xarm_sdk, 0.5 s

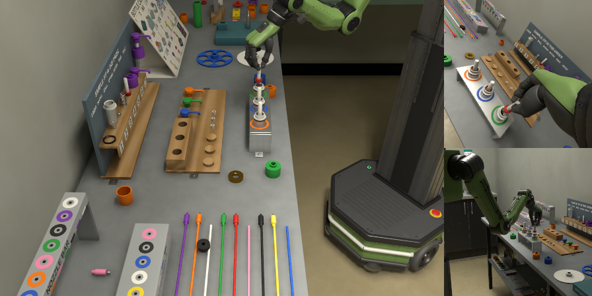R 580 -217 187, 0 0 -100, 98 -20 0, 3, tips 16 37 125, 24 54 125, 6 56 125, -10 43 56. Base. Camera 1364 784 857, -42 -66 -62, -83 55 -3
arm.set_servo_cartesian([580.4, -217.3, 187.4, -179.9, 0.2, 78.2])
arm.set_gripper_position(28)
arm.move_thumb(15.7, 36.8, 124.5)
arm.move_index(24.0, 54.2, 124.9)
arm.move_middle(5.5, 55.6, 125.4)
arm.move_ring(-9.8, 43.1, 56.1)
base.move(0.0, 0.0, 0.0)

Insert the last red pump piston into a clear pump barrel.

arm.set_servo_cartesian([579.6, -215.0, 165.5, -179.9, 2.0, 81.5])
arm.set_gripper_position(0)
arm.move_thumb(14.7, 44.8, 121.5)
arm.move_index(22.7, 51.6, 124.3)
arm.move_middle(5.4, 50.0, 122.8)
arm.move_ring(-9.8, 43.2, 56.1)
base.move(-0.1, 0.0, 0.0)
